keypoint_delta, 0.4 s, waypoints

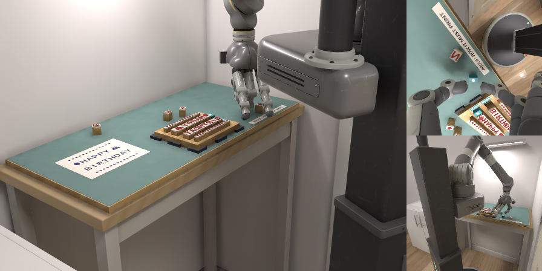R 104 471 1317, 1 100 -8, 20 -8 -98, 25, tips 0 -26 158, 30 125 157, 0 23 160, -30 125 157. Base. Camera 1387, -1 39 92, 100 1 0

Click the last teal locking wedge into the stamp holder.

R499516500500500504502499496t500500500i500500500m500500500r500500500 B500500500
